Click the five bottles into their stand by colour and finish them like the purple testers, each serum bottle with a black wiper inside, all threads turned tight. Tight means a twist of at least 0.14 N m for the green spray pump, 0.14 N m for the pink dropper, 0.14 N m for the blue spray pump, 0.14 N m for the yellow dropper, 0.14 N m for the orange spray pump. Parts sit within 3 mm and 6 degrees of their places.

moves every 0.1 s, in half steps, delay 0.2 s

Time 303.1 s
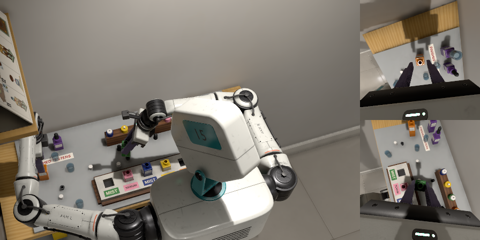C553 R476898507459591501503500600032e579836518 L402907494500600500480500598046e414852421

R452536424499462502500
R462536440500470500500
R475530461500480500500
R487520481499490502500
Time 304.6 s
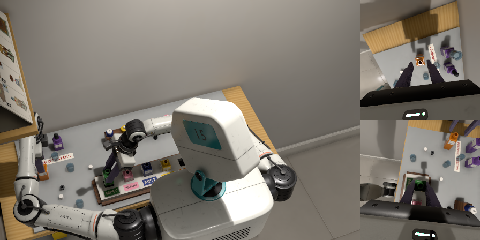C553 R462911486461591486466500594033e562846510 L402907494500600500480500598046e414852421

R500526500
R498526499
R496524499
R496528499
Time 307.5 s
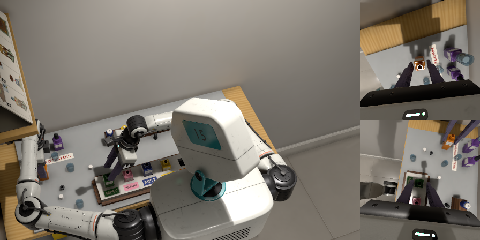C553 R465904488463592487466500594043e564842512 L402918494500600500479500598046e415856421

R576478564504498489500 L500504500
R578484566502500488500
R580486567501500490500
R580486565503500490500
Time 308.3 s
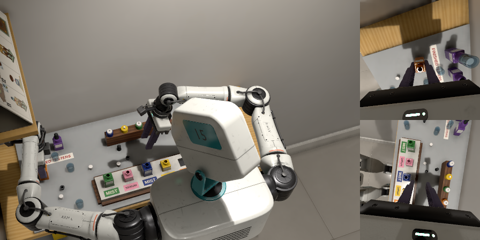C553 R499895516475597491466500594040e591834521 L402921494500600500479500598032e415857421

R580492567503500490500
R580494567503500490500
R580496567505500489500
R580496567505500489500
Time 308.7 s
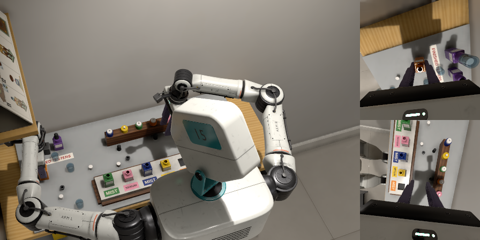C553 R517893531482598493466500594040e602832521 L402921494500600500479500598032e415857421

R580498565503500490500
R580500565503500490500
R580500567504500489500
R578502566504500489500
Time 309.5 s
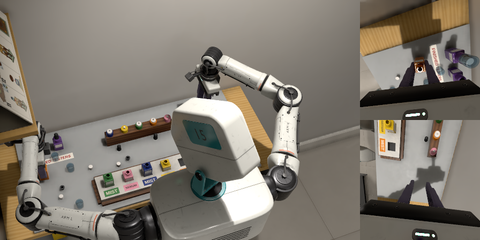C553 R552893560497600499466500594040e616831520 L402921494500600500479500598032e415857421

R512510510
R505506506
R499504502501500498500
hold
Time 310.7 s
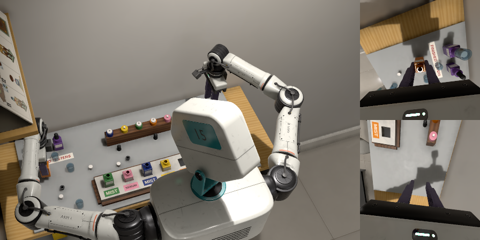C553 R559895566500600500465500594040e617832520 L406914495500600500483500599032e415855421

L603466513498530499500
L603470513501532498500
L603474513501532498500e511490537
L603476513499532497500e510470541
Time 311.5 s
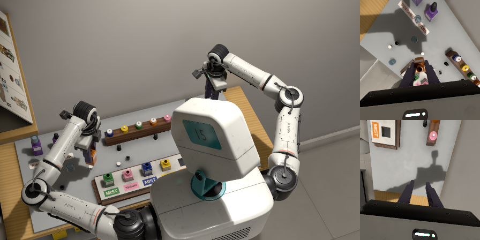C553 R559895566500600500465500594040e617832520 L450900501500600500530500595032e419849434

L605486514501534498500e538478560
L605488514501534498500e544474562
L605490514500532500500
L607492515500532500500
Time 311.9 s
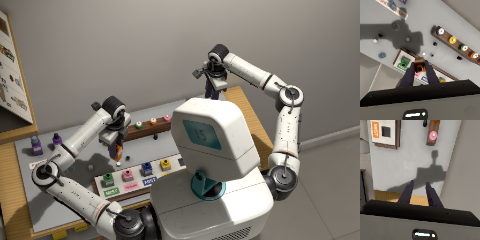C553 R559895566500600500466500594040e617831519 L473896504500600500553500585032e426844448

L607496515501532498500
L607500515501532498500
L605506514501534498500
L605512514501534498500
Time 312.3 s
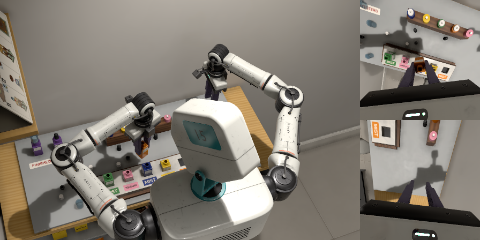C553 R559895566500600500466500594040e617831519 L497895507500600500572500569032e439841462

L603522513501532498500
L596532513502530501500
L581546511502524501500
L558556508501518498500
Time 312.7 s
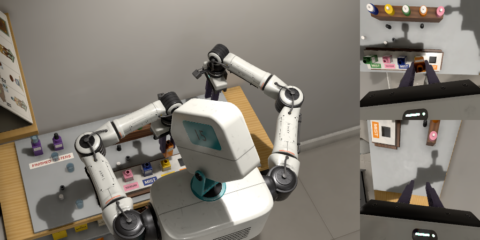C553 R559895566500600500466500594040e617831519 L520898510500600499588500548032e456842473

L532548504501510498500
L512532502501504498500
L504518501
L500510500
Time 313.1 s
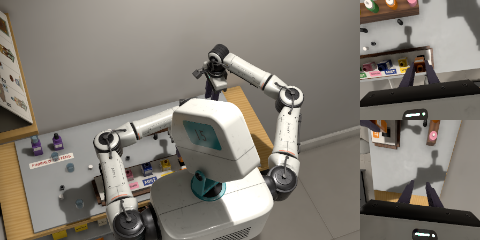C553 R559895566500600500466500594040e617831519 L533908512500600500594501535032e468846477

hold
hold
hold
L500512500
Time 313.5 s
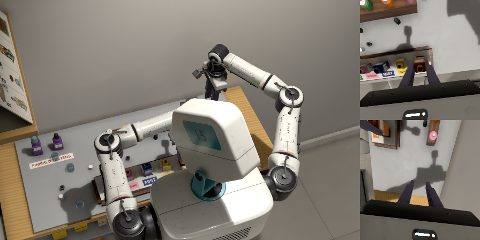C553 R559895566500600500466500594040e617831519 L534911512500600500594500535033e468848476

L500524500
L501528498
L500526500
L500528500
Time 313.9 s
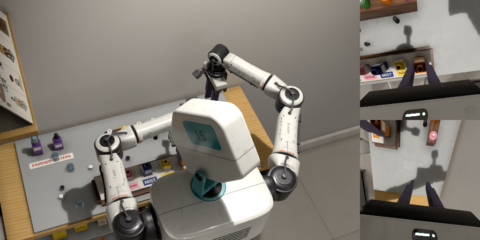C553 R559895566500600500466500594040e617831519 L534914512500600500594500535033e468849476

L500526500
L500522500
L500528500
hold
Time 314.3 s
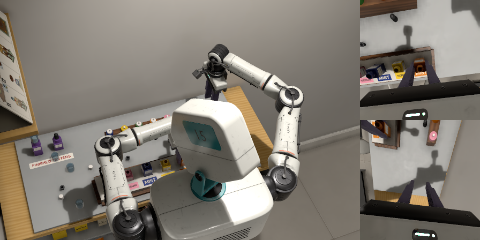C553 R559895566500600500466500594040e617831519 L534919512500600500594500535033e468852476

L500530500
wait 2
L500518500
L500506500
L500500500
L500496500
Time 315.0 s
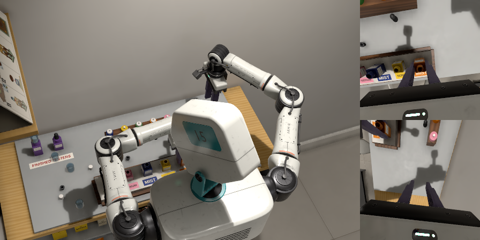C553 R559895566500600500466500594040e617831519 L534919512500600500594500535033e468852476

hold
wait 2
L500498500500500500510
hold
L500500500
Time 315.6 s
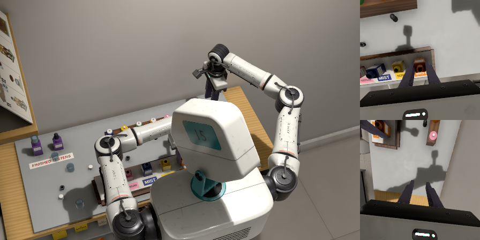C553 R559895566500600500466500594040e617831519 L534919512500600500594500535033e467852476

L500500500
hold
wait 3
L500482500
L500460500
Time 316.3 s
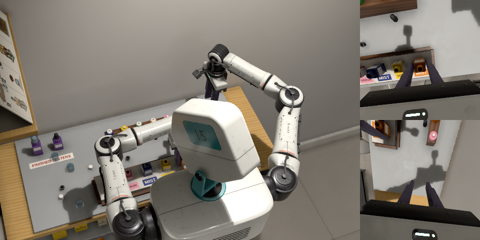C553 R559895566500600500466500594040e617831519 L534918512500600500594500535043e467852476

L498444499
L494442500500500500488
L472456504
L444476505
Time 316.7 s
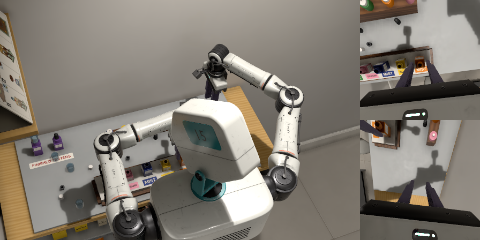C553 R559895566500600500466500594040e617831519 L533909512500600500594500535043e467848476

L419496506
L405510510
L401522509499500502500
L401528509
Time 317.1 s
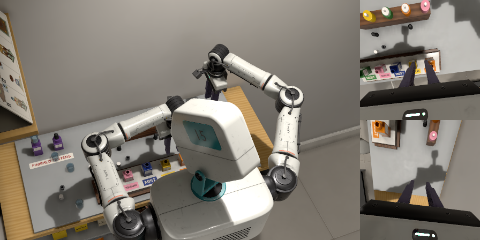C553 R559895566500600500466500594040e617831519 L520905513501600500594499535031e458845473

L403532509
L405534510
L407538509
L414542507
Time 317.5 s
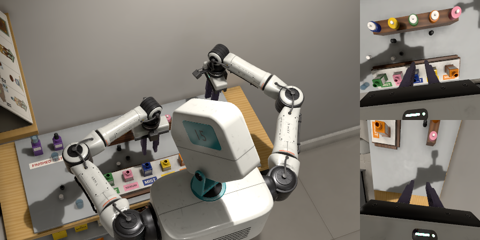C553 R559895566500600500466500594040e617831519 L498911515500600500594500535031e444847465

L435538507
L459530504
L478520504
L491512501
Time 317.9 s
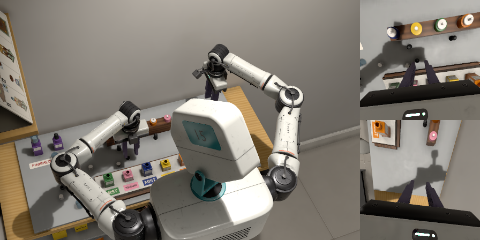C553 R559895566500600500466500594040e617831519 L481920517500600500594500535031e436851458

L498508499
hold
hold
hold
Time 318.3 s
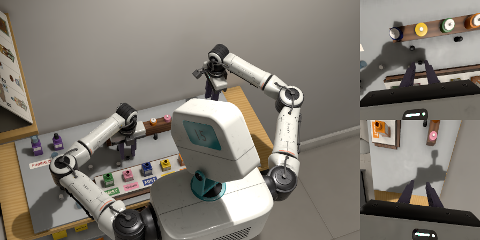C553 R559895566500600500466500594040e617831519 L479922517500600500594500535031e435852456

L502510501
L502518501
L500518500
L500512500500500500478
L501508498
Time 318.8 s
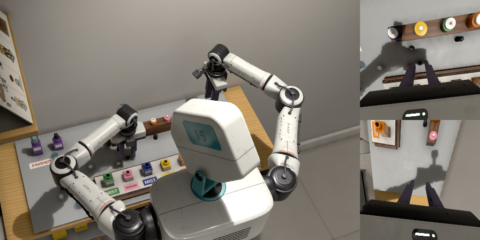C553 R559895566500600500466500594040e617831519 L480924517500600500594500535031e435853457

hold
L500502500
hold
hold
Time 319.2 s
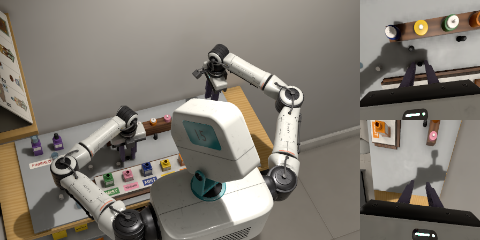C553 R559895566500600500466500594040e617831519 L479926517500600500594500535020e435854456

hold
hold
L504480499
L513458498
L537442489
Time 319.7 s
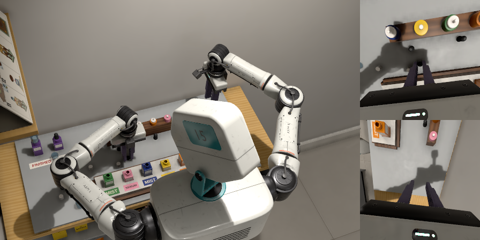C553 R559895566500600500466500594040e617831519 L480926517500600500594500535016e435854456

L563438480
L582442473
L591452472
L595462471
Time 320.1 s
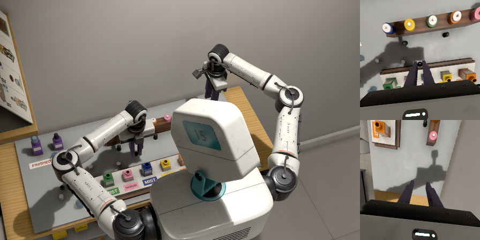C553 R559895566500600500466500594040e617831519 L490913514500600501594500535016e437849459

L592472472
L575486475
L556498482
L532506491
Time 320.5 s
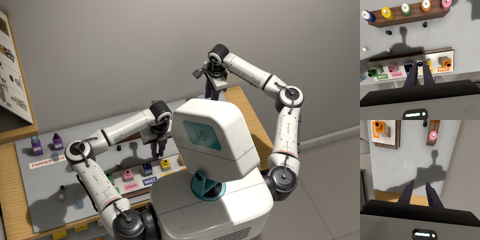C553 R559895566500600500466500594040e617831519 L510906507499600500594500535016e446846467

L513510498
L503508499
L500504500
hold
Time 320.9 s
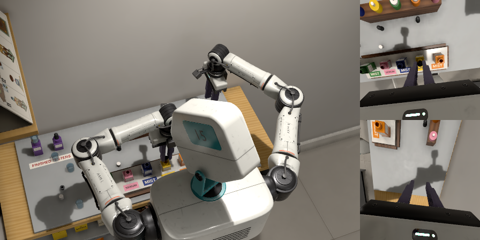C553 R559895566500600500466500594040e617831519 L516907506500600500594500535016e451847470

hold
hold
L501510498
L501518498
L501518498
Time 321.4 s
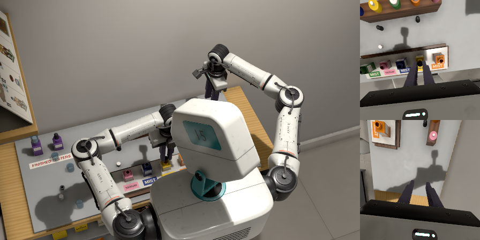C553 R559895566500600500466500594040e617831519 L516907506500600500594500535016e451847469

L500514500
hold
hold
hold
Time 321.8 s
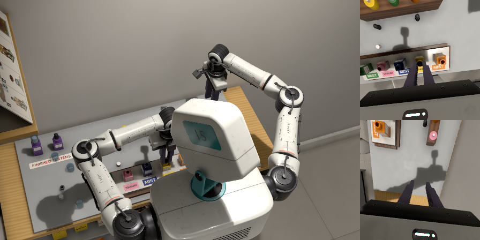C553 R559895566500600500466500594040e617831519 L516911505500600500594500535016e451849469

L500504500500500500510
L500506500500500500509
L500498500
L499490502
L499492502500500500490
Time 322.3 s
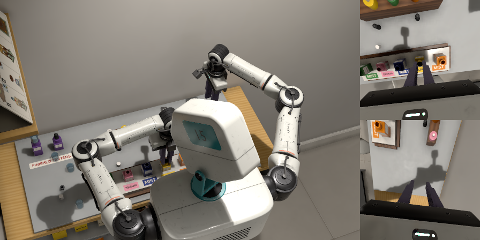C553 R559895566500600500466500594040e617831519 L516912505500600500594500535016e451849469

L500498500500500500475
hold
hold
L500506500
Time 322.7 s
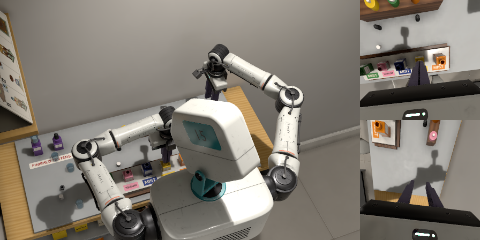C553 R559895566500600500466500594040e617831519 L516910505500600500594500535000e451849469

L500518500
L500524500
L498528499
L498532499
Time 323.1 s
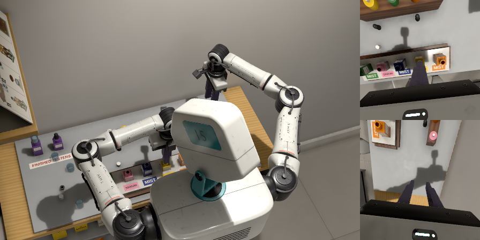C553 R559895566500600500466500594040e617831519 L516912506500600500594500535000e451849469

hold
hold
hold
L500512500
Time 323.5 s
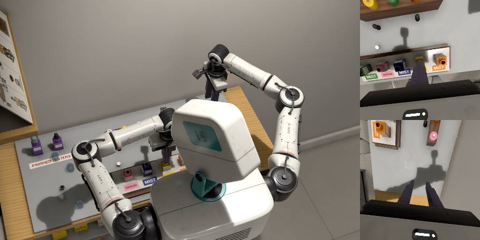C553 R559895566500600500465500594040e617831519 L516912505500600501594500535000e450849469

L496492499498500499531
L485472495500500500500
L469458492
L440464485
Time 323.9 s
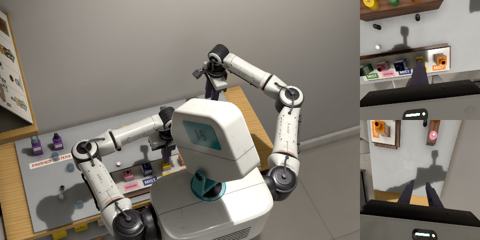C553 R559896566500600500466500594040e617832519 L515911505500600500594500535000e450849469

L414476479
L402486478
L401492475
L400498473
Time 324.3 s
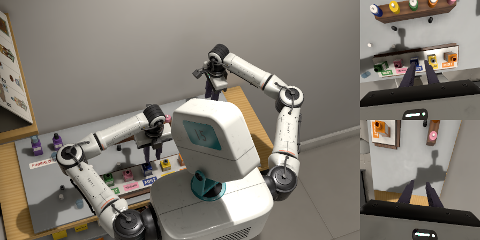C553 R559895566500600500466500594040e617831519 L501904502500600501594500535031e440846462

L399500475
L400504477
L400506477
L401510475
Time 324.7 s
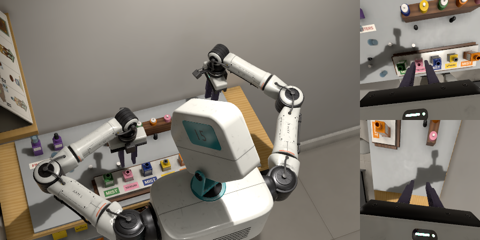C553 R559895566500600500466500594040e617831519 L478903496500600501594500535031e425845447

L401512475
L401516475
L400518477e478494430
L402522478e484492438
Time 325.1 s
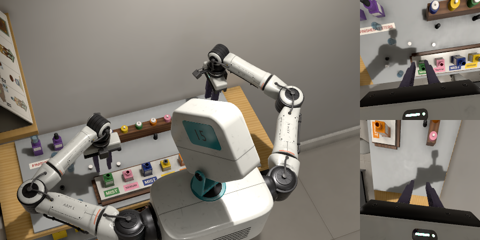C553 R559895566500600500466500594040e617831519 L456905491500600500594500535031e416846430

L405526476
L407534475
L412540479
L429544484
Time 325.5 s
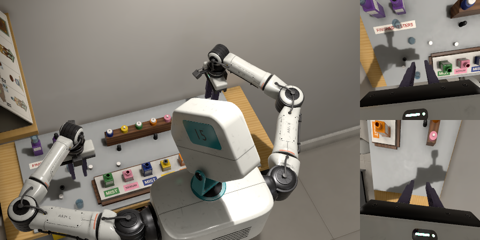C553 R559895566500600500466500594040e617831519 L435911485500600500594500535031e412845415

L451544489
L475534494
L490522497
L498510499
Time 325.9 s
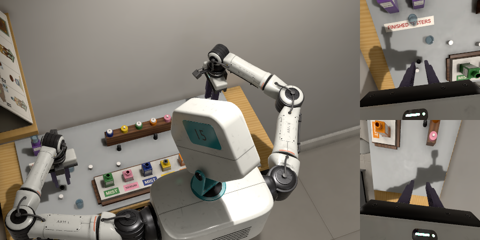C553 R559895566500600500466500594040e617831519 L421920482500600500594500535031e411846408

L500506500
hold
L502500501
hold
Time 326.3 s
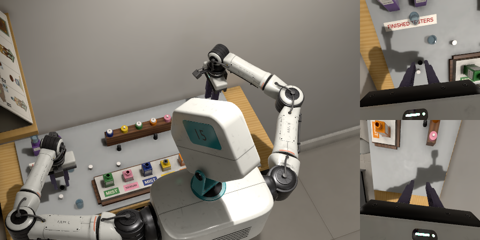C553 R559895566500600500466500594040e617831519 L420922482500600500594500535031e412847407

hold
L500510500
L499520502
L499518502
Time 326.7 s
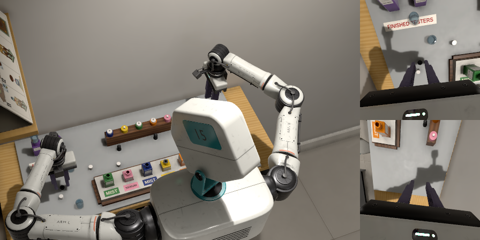C553 R559895566500600500466500594040e617831519 L420922482500600500594500535031e412847407

L501512503500500500479
L500506500
L498504499
hold
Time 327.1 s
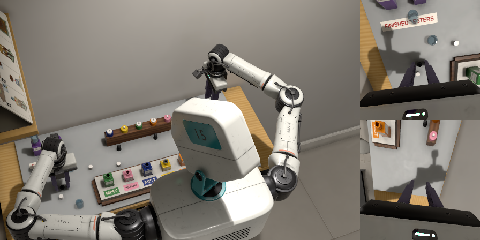C553 R559895566500600500466500594040e617831519 L421926482500600500594500535031e412848408

L501502498
hold
hold
L501502498500500500490
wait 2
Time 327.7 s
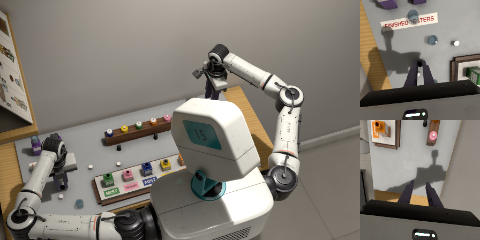C553 R559895566500600500466500594040e617831519 L420926482500600500594500535015e412848408

L502482501
L512460502
L537440508
L565434512
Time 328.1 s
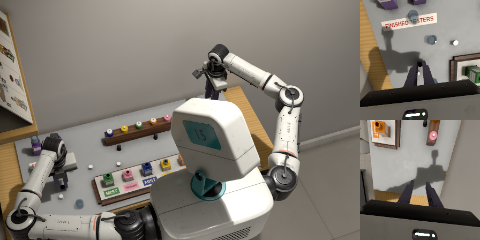C553 R559895566500600500466500594040e617831519 L421923482500600500594500535015e412848408

L583438516
L589446515e505488544
L595454517e507486550
L600460517
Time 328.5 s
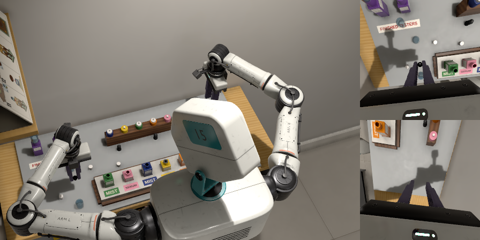C553 R559895566500600500466500594040e617831519 L436910485499600501594501535015e412846412

L602466517
L602472517
L603484518
L602498517
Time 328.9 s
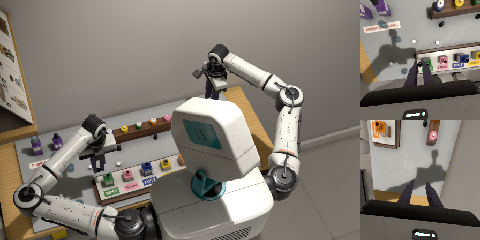C553 R559895566500600500466500594040e617831519 L458901489499600500594501535015e415844425

L584516514
L562532511
L534532506
L511524504
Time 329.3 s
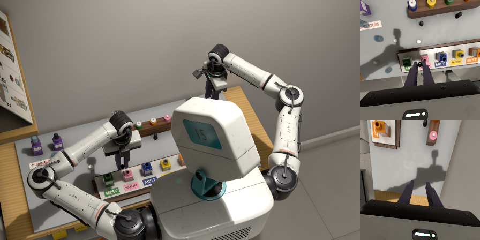C553 R559895566500600500466500594040e617831519 L478902492499600500594501535015e422845441

L502514501
L500506500
L500502500
hold
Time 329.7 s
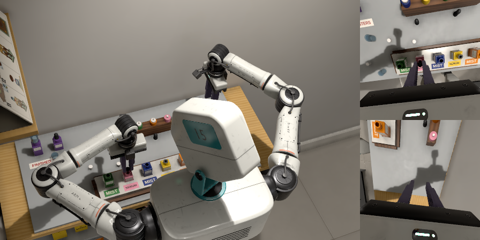C553 R559895566500600500465500594040e617831519 L481907492500600500594500535015e424847444

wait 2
L500508500
L500518500
L500518500
L499512502
